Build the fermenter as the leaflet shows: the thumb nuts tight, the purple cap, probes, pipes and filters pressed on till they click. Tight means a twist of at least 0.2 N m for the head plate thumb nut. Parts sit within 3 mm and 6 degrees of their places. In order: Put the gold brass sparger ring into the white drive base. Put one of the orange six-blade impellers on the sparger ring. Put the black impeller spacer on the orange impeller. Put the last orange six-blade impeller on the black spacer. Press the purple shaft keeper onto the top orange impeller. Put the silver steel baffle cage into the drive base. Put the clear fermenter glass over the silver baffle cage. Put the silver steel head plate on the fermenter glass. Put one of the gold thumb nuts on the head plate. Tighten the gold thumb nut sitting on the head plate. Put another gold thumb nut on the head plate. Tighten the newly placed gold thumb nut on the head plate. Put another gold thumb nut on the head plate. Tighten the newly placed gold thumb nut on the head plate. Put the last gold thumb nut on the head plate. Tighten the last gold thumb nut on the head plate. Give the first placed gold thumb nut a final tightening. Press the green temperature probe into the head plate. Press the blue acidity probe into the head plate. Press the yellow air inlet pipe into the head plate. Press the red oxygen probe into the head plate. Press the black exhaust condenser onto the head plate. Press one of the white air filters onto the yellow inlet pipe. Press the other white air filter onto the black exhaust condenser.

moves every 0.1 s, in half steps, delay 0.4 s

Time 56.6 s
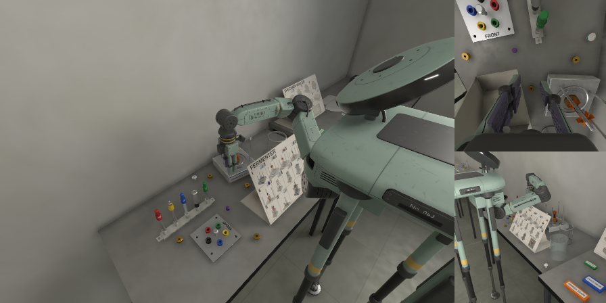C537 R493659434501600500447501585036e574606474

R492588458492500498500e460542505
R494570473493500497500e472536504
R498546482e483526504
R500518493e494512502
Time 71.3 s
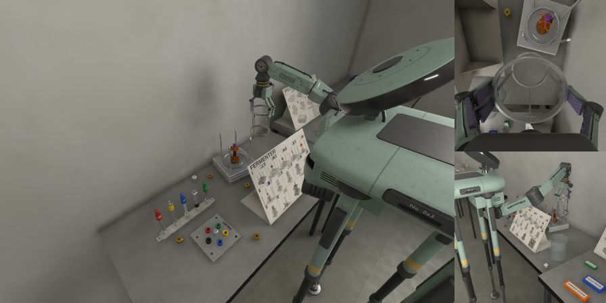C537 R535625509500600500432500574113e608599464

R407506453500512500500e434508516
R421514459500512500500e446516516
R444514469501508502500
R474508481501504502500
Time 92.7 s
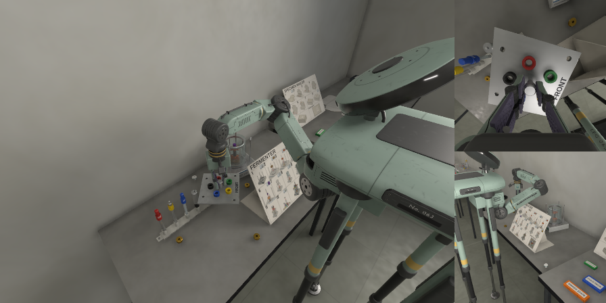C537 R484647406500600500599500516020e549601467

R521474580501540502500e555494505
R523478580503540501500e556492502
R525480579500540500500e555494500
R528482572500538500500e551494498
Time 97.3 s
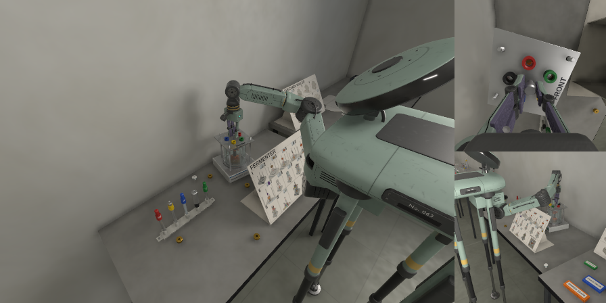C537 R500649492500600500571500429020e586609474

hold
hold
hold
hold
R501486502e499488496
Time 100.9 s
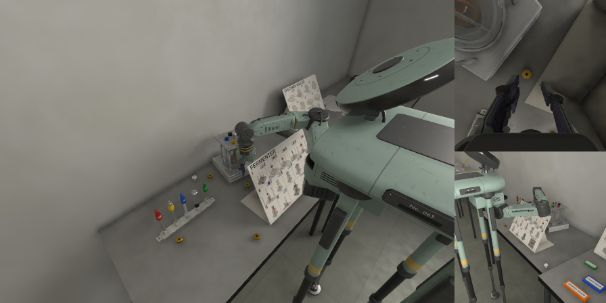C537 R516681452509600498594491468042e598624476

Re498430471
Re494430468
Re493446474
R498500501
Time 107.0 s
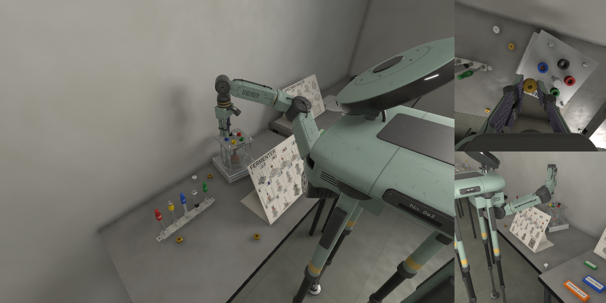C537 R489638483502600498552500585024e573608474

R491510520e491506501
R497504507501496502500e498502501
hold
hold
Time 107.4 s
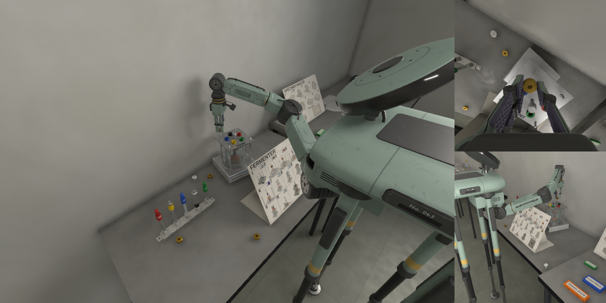C537 R482642498501600499530501595024e564611475

R500508500
R500516500
R500522500
R500522500
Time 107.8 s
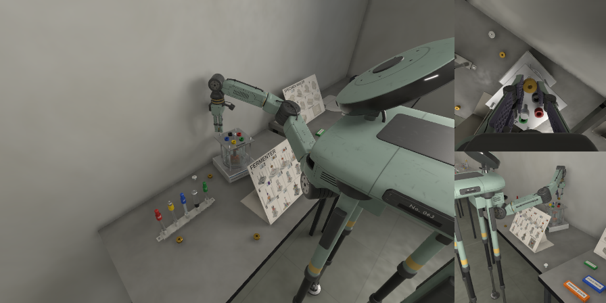C537 R481643501500600500525500597024e563612475

R500522500
R500520500
R500512500
hold
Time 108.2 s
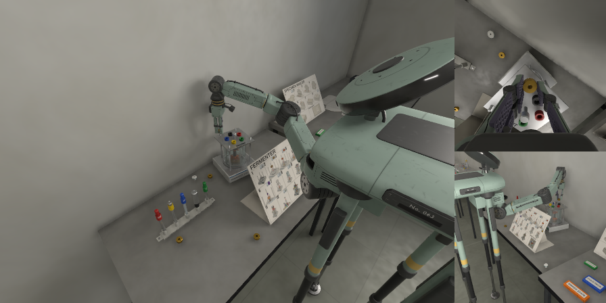C537 R481646501500600500525500597024e563614475

hold
R498504501500546500500e502494499
R498504501500590500500
R498504501498610501500e501486497
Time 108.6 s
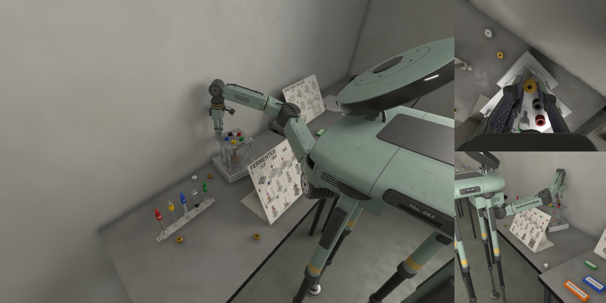C537 R481649500500600500525500597024e564616476

R498504501498610501500
R498504501500610500500
R498504501500610500500e502488496
R499504503500608500500
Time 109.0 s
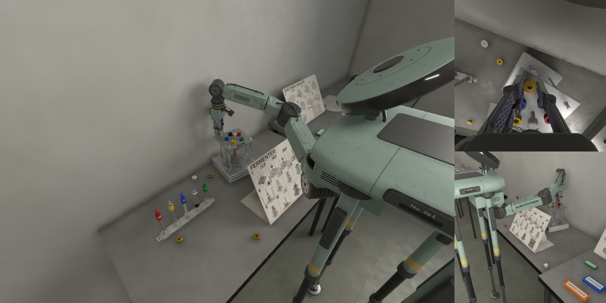C537 R481649500500600500554500584024e564615476

R498504504500610500500e504486495
R498504504501610502500
R499504503501612502500e504484495
R499504503500610500500
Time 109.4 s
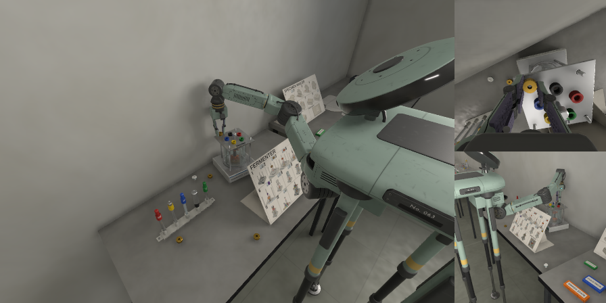C537 R481649500500600500598500520024e565612475

R499504503500608500500e503484493
R499504503500610500500
R501504504500596500510
R501504504500520500508e502494499
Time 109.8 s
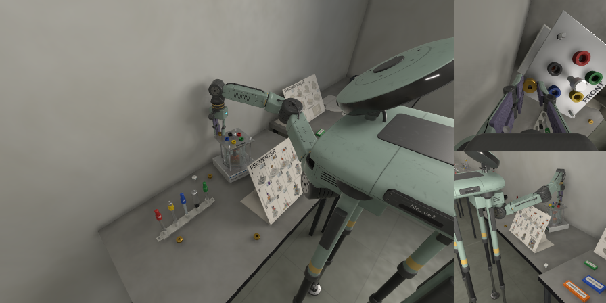C537 R481649500500600500582500443024e565609474

R499502503500438500500
R500500500501396502500
R499500498501390502500e502516506
R500500500502388499500
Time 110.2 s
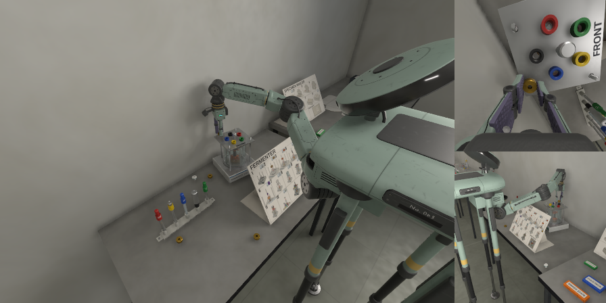C537 R481649500500600500521500402025e565606473

R500498500502386499500e495512503
R500502500500388500500
R500500500500386500500e496512505
R500500500500386500500
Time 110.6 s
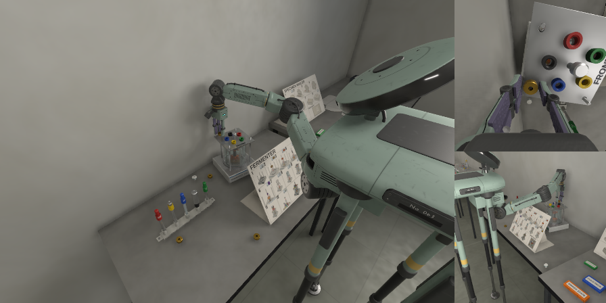C537 R481650501499600500572500430032e566609474

R500500500500386500500e498512504
R500502500500388500500
R500500500502386499500e497510502
R500500500502388499500
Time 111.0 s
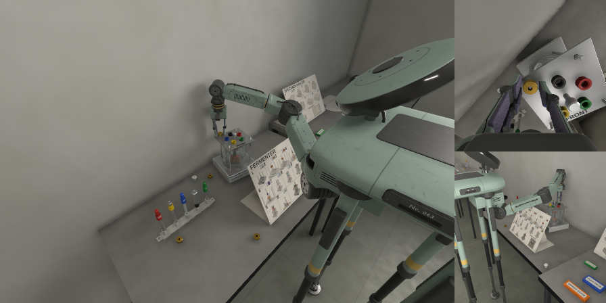C537 R481650501500600500600500506032e565612475

R500500500500388500500e498502501
R500500500500388500500e501486497
R500500500500390500500e502488496
R500500500500388500500
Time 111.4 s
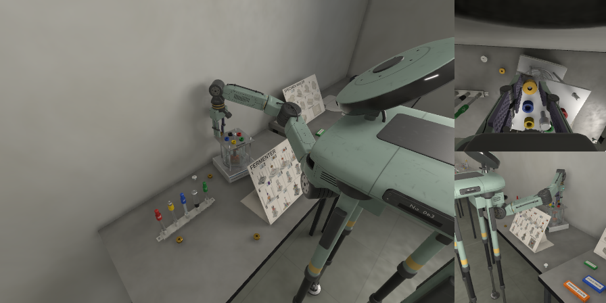C537 R481650501500600500562500578032e564615476

R500500500500388500500e499510503
R500500500500386500500
R500498500500390500500e501490497
R500500500500388500500e502486496
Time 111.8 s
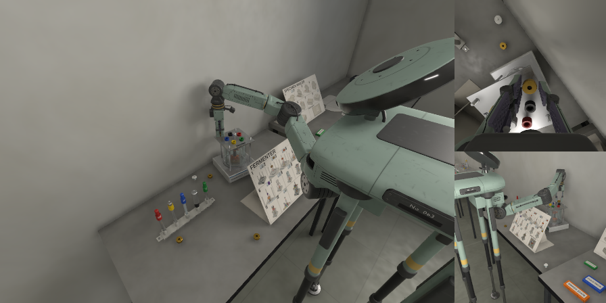C537 R481650501500600500484500599032e564614476

R501500502501388502500
R500502500500386500500e499510503
R500502500500390500500
R494500499501384502500e501488497
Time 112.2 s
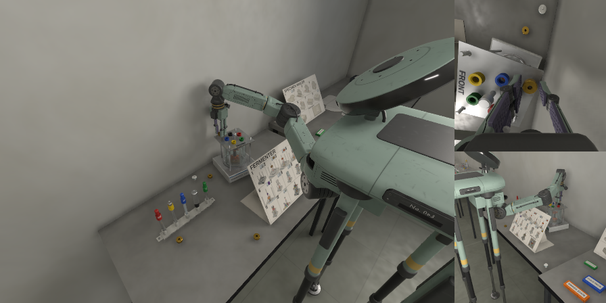C537 R481650500500600500417500555032e564615476

R488500500501378490500e479480490
R492500503503372479500e453482490
R492504503500386474478e437492491
R491508501496466476500
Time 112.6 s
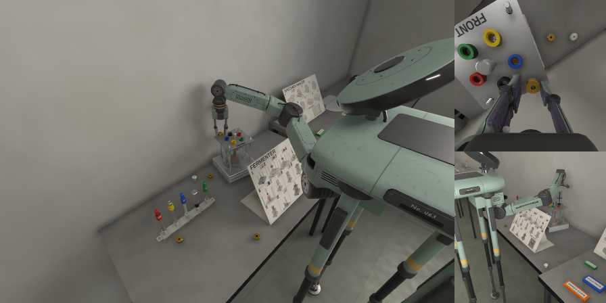C537 R483650501496600501402496481037e568617477

R488510500493552478500
R493510504489598479500e447482489
R496510505482610488500e456482491
R494510506480618494500e467490493
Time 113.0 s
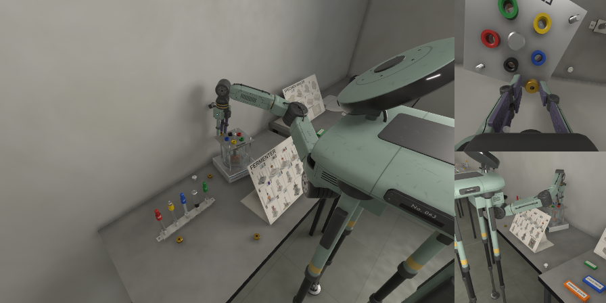C537 R483649501490599502445496417033e571616477

R495510508481620496500e472494494
R497510507489616498500e482494495
R499510506499616498500e495490496
R500510507500618500500e502486496
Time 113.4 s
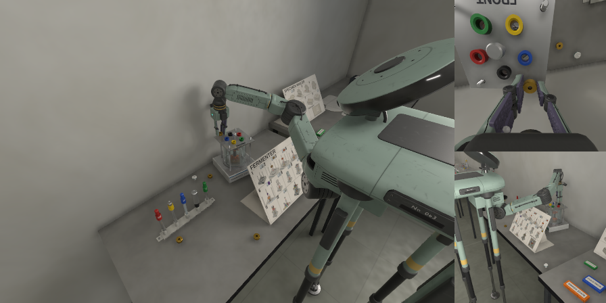C537 R482649499496600508410500456025e568612475

R502510506500616500500e507486496
R502510506499616498500e503486493
R503510505499614498500e503486493
R503510505499618498500e503484493
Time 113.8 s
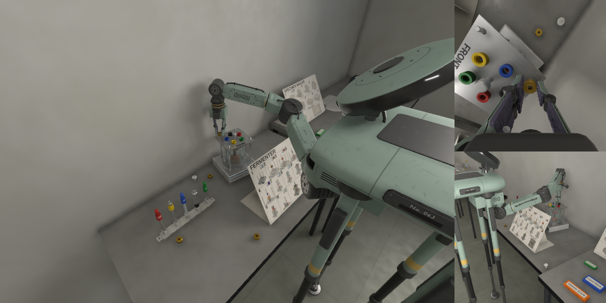C537 R481649500500600500407500538024e565610474

R505510504499616498500e503484493
R504510502499614498500
R504510502499616498500e502506503
R506510501499616498500e502504503
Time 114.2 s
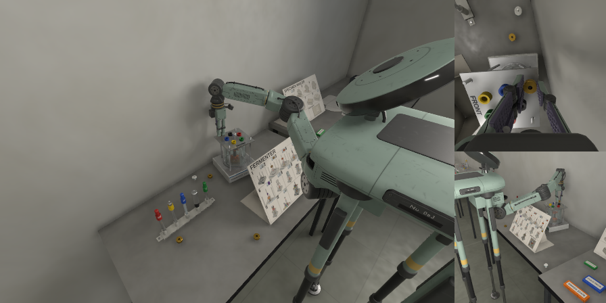C537 R481649500499600500465499594024e565606473

R504510499497614499500
R504510499497616499500e502506503
R503510498497614499500e502506503
R502510499498616501500
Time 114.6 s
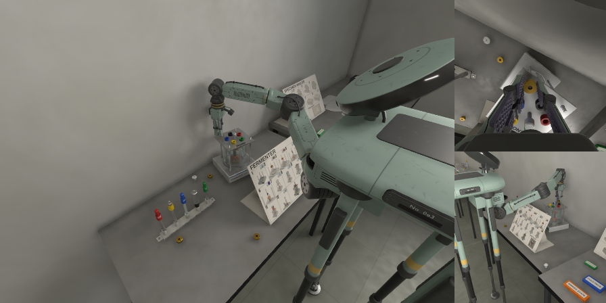C537 R481649501499600501547500589024e565604472

R502510499498616501500e502508503
R501510497498612501500e502506503
R499510498498616501500e502506503
R499510498500616500500e502506503
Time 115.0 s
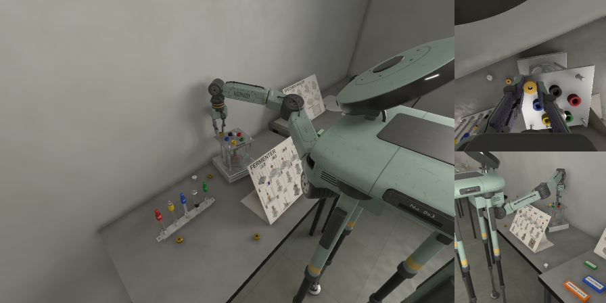C537 R481649501500600501597500526024e565603472

R497510499500616500500e500500500
R497510499498616501500e502490496
R497510499500606500500e501488494
R496510501500568500500e499492496
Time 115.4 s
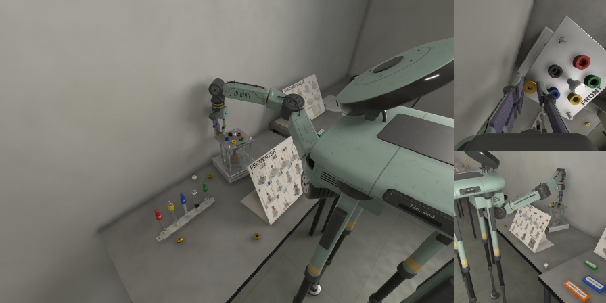C537 R482649501500600500584500446024e566604472

R496510501500528500500
hold
hold
R497510502500456500510
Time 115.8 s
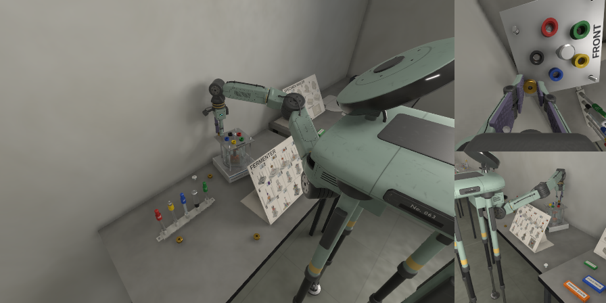C537 R482649500500600500520500402024e566602471

R497510502500410500508e501520509
R497508502500392500500e501520509
R499500498500388500500e500518507
R499498498500390500500
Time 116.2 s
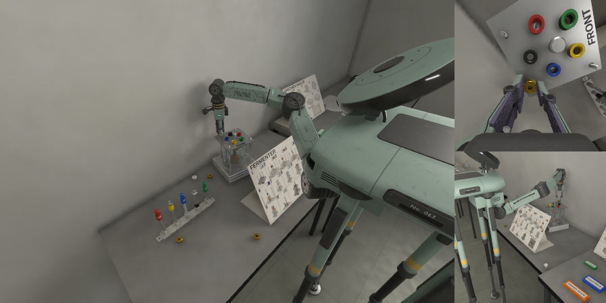C537 R482649500500600500508500400024e566601471

R500500500500386500500e500518507
R501500502500386500500
R500500500500388500500e499516506
R499502498500390500500
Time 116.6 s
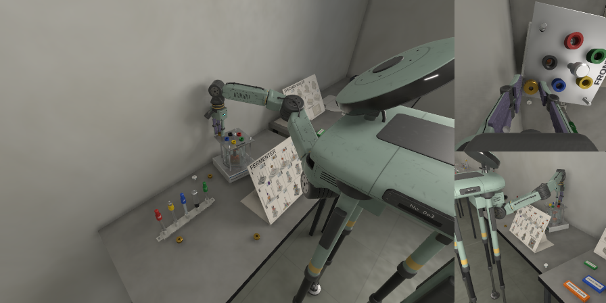C537 R481650501500600500572500431032e566605473

R500502500500388500500e496512505
R500500500500390500500
R500500500500386500500
R500502500502386499500e498514504
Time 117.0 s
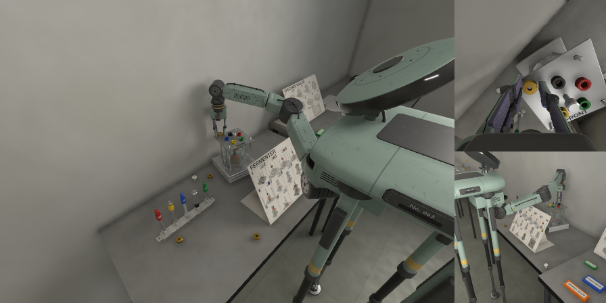C537 R481650501500600500600500507032e565609474

R500500500502386499500
R500498500500390500500e497508502
R500500500500390500500
R501502502500386500500e499510503
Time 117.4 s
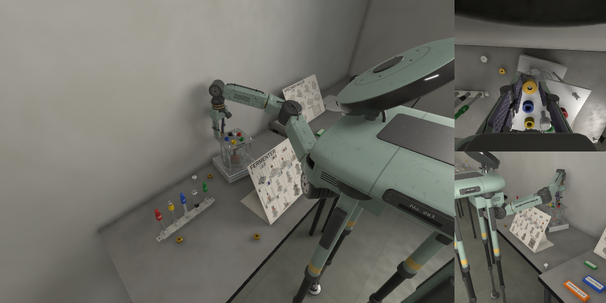C537 R481650501500600500563500578032e565613476

R500502500500388500500e503492498
R500500500500388500500e502484496
R500498500500388500500
R500500500500388500500e497508502
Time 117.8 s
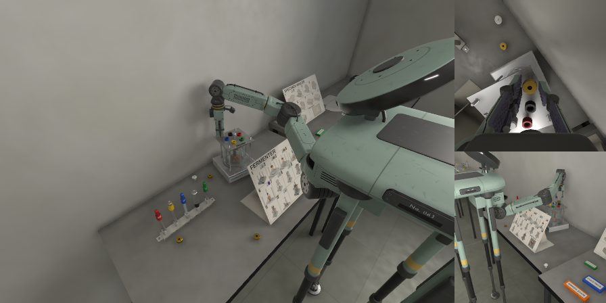C537 R481650501500600500484500599032e564615476

R500502500500388500500
R500500500500386500500e503494498
R500500500500386500500e502484496
R496500501501384502500
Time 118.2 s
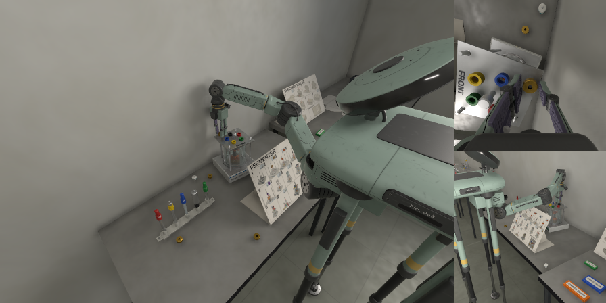C537 R481650501500600500417500555032e564615476

R490500499501376490500e472500497
R491502501503374479500e451496494
R489506502501390476477e440496492
R488508500495466477500e440492492
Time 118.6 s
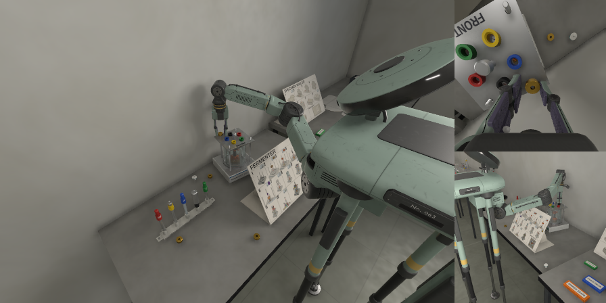C537 R483650501496600501402496481037e568615476

R488510500491550479500e449486491
R493510504490598480500e449482490
R494510506484614486500e456486491
R494510506481616493500e464490492
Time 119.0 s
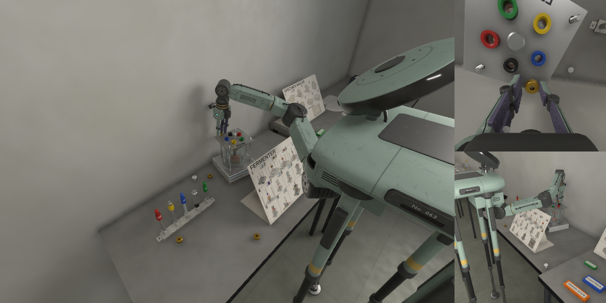C537 R483649501490600503444497417032e571617477

R495510508481618496500e472494494
R497510507487618499500e481494496
R499510506493618500500e493492497
R499510506497616499500e498490497
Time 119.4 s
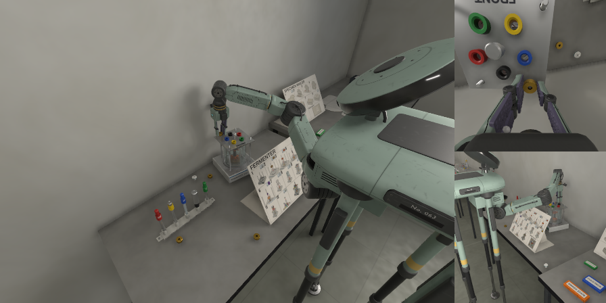C537 R482649500496600508410500457025e568613476

R502510506499614498500e498488497
R502510506499618498500e504488495
R503510505499618498500e502486496
R503510505499616498500e501486494
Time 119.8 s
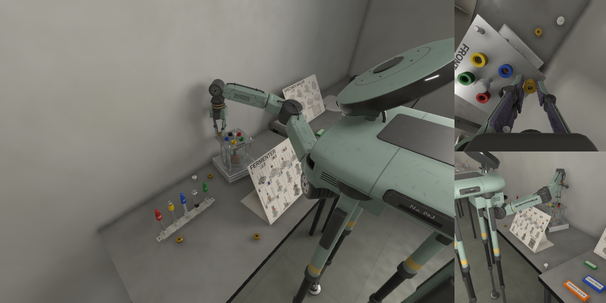C537 R481649500499600500408499539024e565611475

R504510502499614498500e503486493
R504510502497616499500e503486493
R504510502497614499500e503484493
R503510501497614499500e503498501
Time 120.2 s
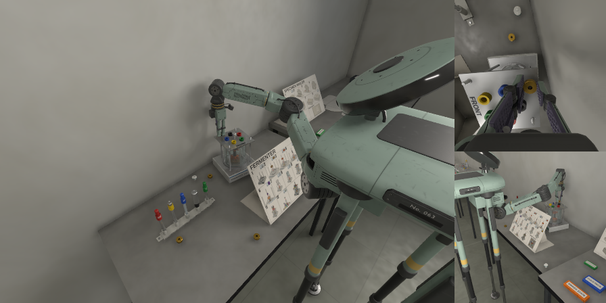C537 R481649500499600501466499594024e565608474

R504510499497616499500e501506504
R503510501497614499500e503502501
R502510499497616499500e501504502
R502510499497616499500e502508503
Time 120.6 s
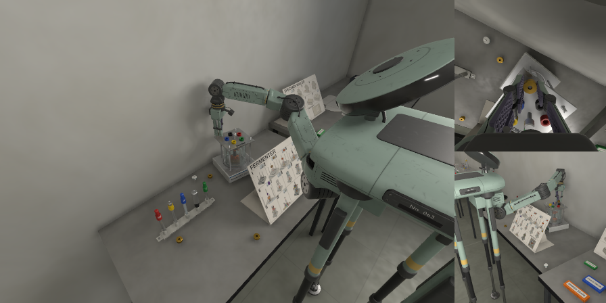C537 R481649501499600501546500589024e566604472

R502510499498616501500e504504502
R501510497498616501500e504504502
R499510498500616500500e502506503
R499510498500614500500e500498500
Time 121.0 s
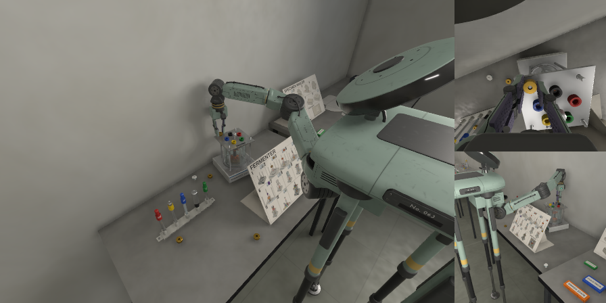C537 R481649501500600501597500526024e566604472

R497510499498614501500e501488494
R497510499498614501500e502484492
R497510499500608500500e500484493
R496510501500570500500
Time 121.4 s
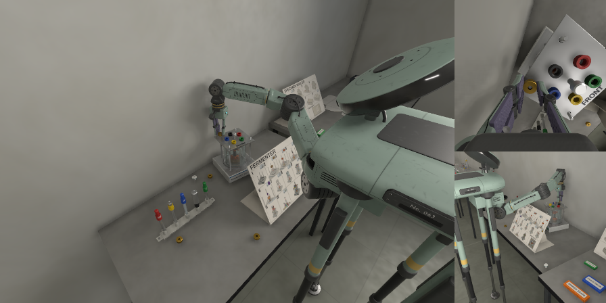C537 R482649501500600500584500446024e566604472

R497510502
R497510502500506500500
hold
R497510502500494500510
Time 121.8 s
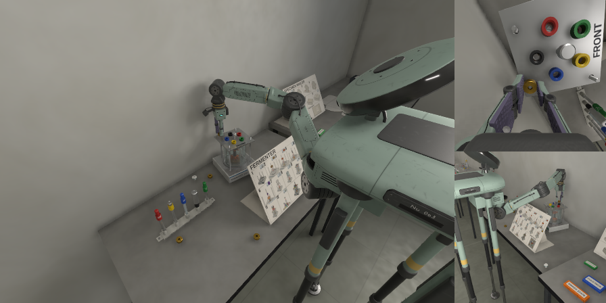C537 R482649500500600500519500402024e566600470

R497510502500456500508
R497510502500414500500e501518509
R500502500500392500500e500516507
R500498500500388500500
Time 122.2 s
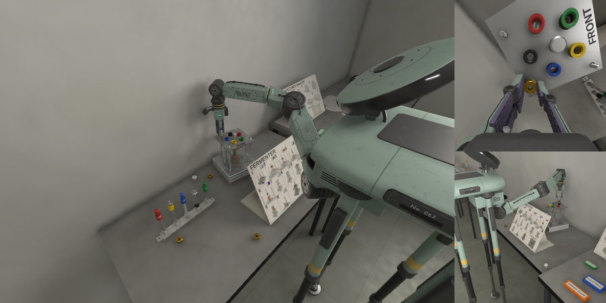C537 R482649500500600500508500400024e566600470

R500500500500386500500
R500500500500386500500e500518507
R500500500500386500500
R500500500500388500500e499514506
